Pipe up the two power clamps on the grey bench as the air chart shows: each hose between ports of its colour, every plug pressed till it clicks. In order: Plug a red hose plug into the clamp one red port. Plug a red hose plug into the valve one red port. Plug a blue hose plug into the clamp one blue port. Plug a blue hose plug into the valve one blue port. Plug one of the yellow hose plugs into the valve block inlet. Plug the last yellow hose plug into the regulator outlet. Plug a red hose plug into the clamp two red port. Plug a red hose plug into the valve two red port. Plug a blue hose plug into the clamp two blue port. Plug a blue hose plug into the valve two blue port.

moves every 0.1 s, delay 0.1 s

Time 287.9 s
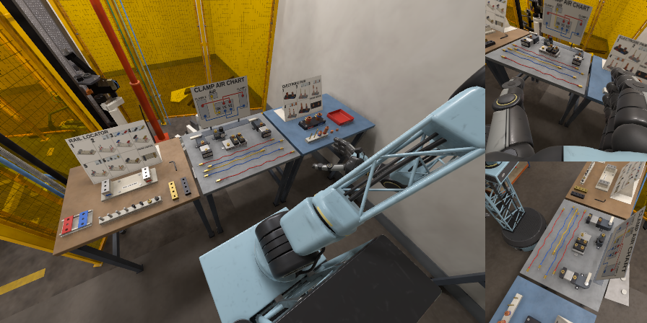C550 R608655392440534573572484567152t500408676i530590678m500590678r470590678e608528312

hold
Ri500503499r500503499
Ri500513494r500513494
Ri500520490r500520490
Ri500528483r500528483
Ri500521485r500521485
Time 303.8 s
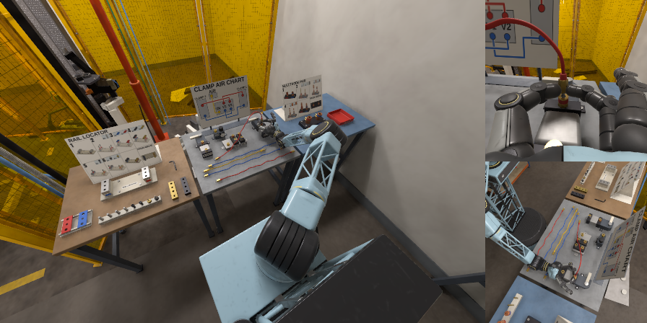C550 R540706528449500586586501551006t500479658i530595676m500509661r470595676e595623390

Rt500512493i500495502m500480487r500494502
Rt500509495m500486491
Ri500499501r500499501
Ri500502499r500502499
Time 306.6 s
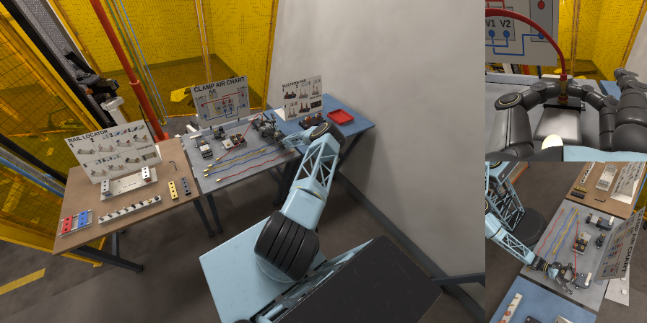C550 R541708528449500586586501551006t500480658i530595676m500509661r470595676e594625390

Rm500501500
Rt500499500
Rt500499500m500501500
Rt500499500m500502500
Rt500495500i500502499m500505500r500502499
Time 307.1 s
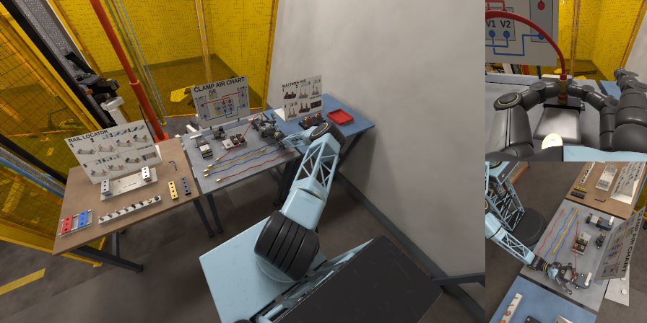C550 R541708528449500586586501551009t500478659i530595676m500510661r470595676e595625390

R500499500t500492499i500515492m500511499r500515492
R500495500t500491499i500520489m500512499r500517491
R500492500t500496499i500520488r500519488
R500493500t500501500i500515489r500516489
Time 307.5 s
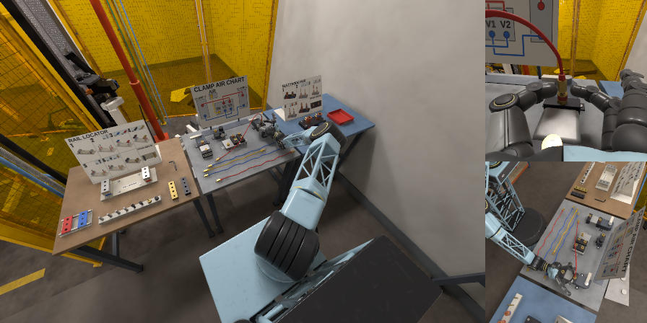C550 R541706528449500586586501551027t500470658i530611668m500521660r470609669e595623389

Rt500503500i500510492m500501500r500512490
Rt500503501r500508494
Rt500503500i500505496
Ri500503497m500498499r500502498
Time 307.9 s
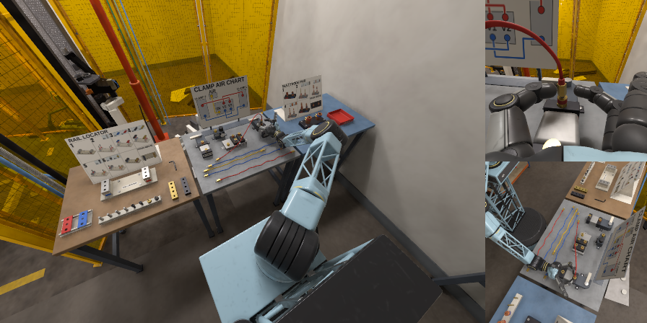C550 R541705528449500586586501551028t500473658i530622659m500523660r470623658e595623389

Rt500505500m500494500r500501499
hold
Rt500504500m500495500
Rt500498500m500495500
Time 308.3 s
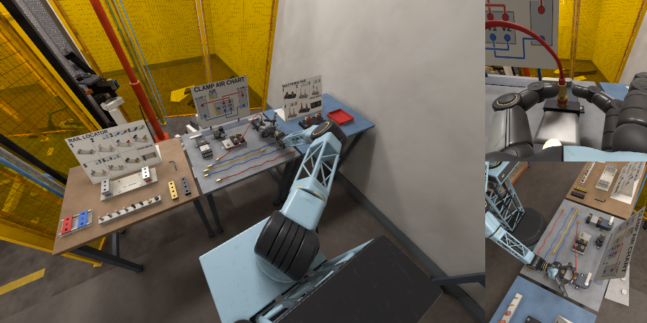C550 R541705528449500586586501551019t500477658i530622660m500518660r470625657e595623389

Rm500495500
Rm500495500
Rm500495500
Rm500495500
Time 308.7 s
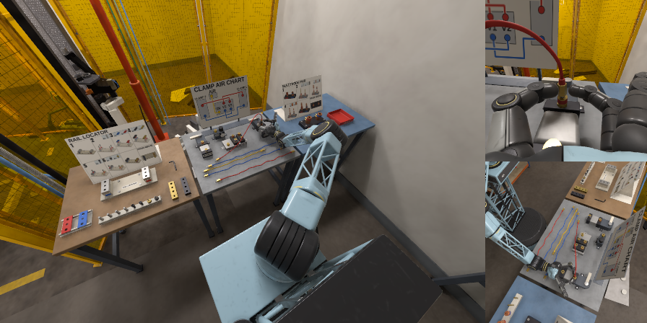C550 R541705528449500586586501551015t500475658i530621660m500513660r470625656e595623389

Rm500495500
Rt500507498i500502498m500494496r500497502
Rt500504500i500503497m500499500r500500501
hold
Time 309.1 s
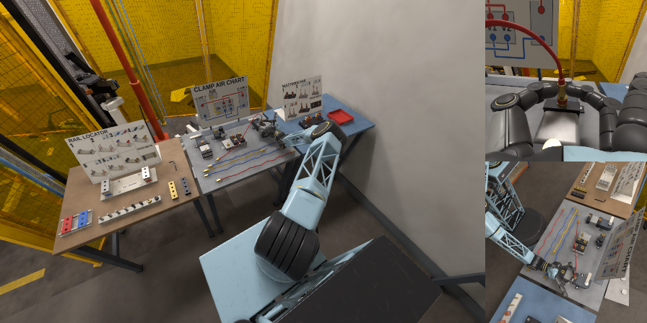C550 R541705528449500586586501551010t500475658i530621660m500508660r470624657e595623389

Rt500508496i500502498m500488493r500498502
Rt500514493i500499501m500478485r500494505
Rt500519489i500495504m500471478r500492506
Ri500493505r500492506
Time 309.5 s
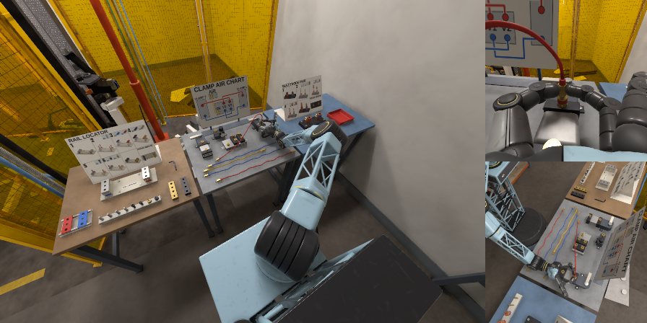C550 R541705528449500586586501551008t500478658i530619662m500509661r470622659e595623389

Rt500520488i500492506m500470477r500492506
Ri500492505r500492505
R500502499i500492505r500492505
R500503499r500492505
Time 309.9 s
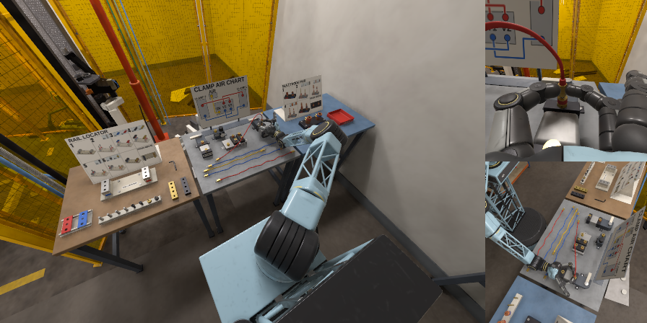C550 R541705528449500586586501551007t500478659i530609669m500508661r470610668e595623389

R500505500i500493504r500492504
R500506500i500494503r500492504
R500507499i500495503m500470476r500493504
R500508499i500496502
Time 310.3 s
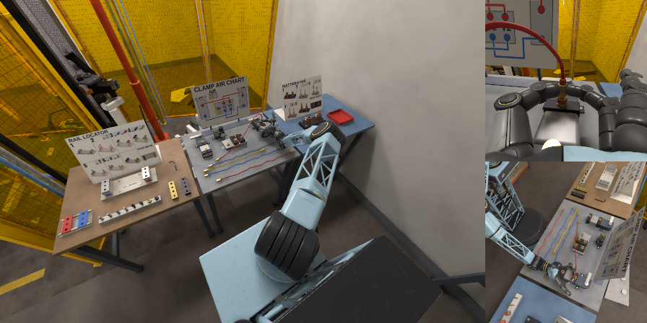C550 R541706528449499586586501551006t500479659i530601674m500508661r470601673e595624390

R500509499i500496502r500496503
R500510499
hold
hold
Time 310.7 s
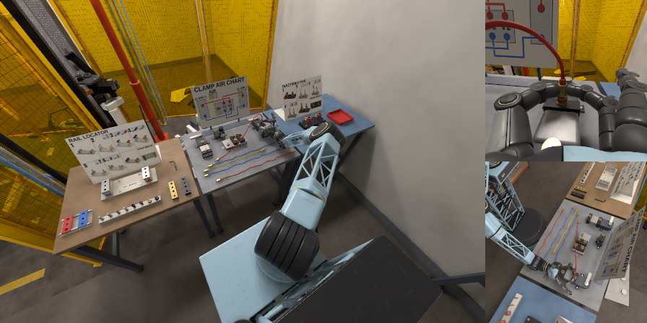C550 R541707528449499586586501551006t500479659i530597675m500508661r470597676e594625390

hold
R500502499
R501498499
hold
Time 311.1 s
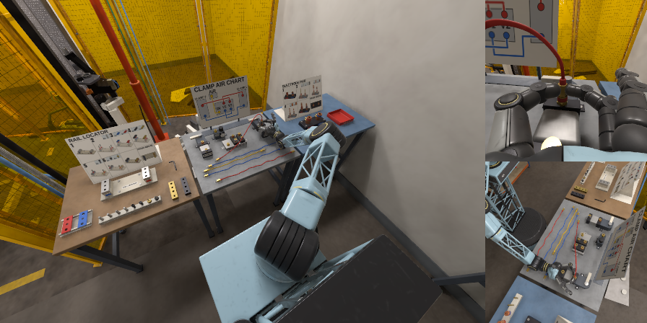C550 R541707528449500586586501551006t500479659i530597676m500508661r470596676e595624390

hold
Rt500515492i500499500m500476483r500499500
R501499499t500505497m500491495
Rt500499500i500501500m500500501r500501500
Ri500501500m500501500r500501500
Rt500499500
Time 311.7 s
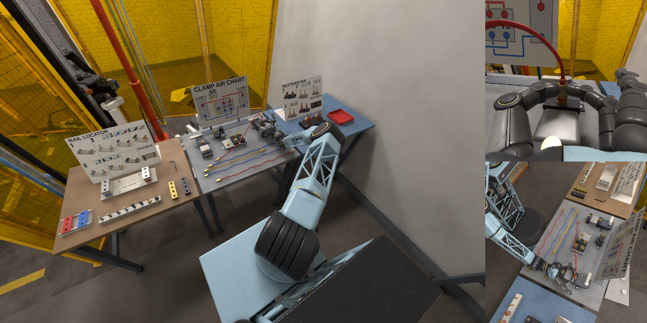C550 R541707528449500586586501551008t500477659i530597676m500508662r470596676e595624390

Rt500499499m500502499
Rt500497500m500503500
R501500499t500494499i500509495m500508499r500509495
R505498490t500492499i500516491m500513499r500516491
R511495481499499500500t500491501i500516490m500514499r500517490
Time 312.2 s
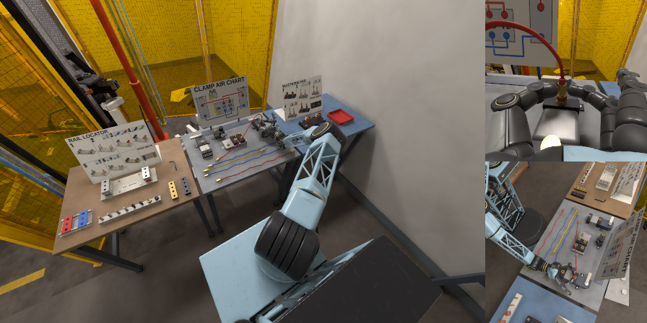C550 R542707526449500586586501551021t500472658i530605672m500516661r470604672e596623389

R513492478495497504500t500494501i500513491m500511500r500516489
R512491480489496508500t500498500m500506500r500512491
R509490482485495510500t500501499i500507495r500510492
R508489481484494509500t500502499i500505496
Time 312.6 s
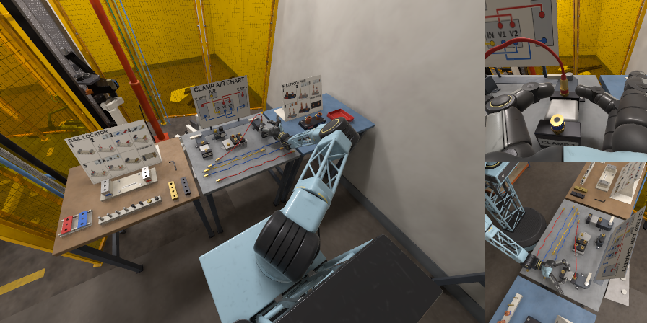C550 R547703517445506583583517554036t500468658i530617664m500526661r470621660e603613384

R504488481484495508500t500503500i500505496r500503497
R501488481483495507500t500503500i500506494
R499488480482496507500
R497488480482496506500i500504496r500504497
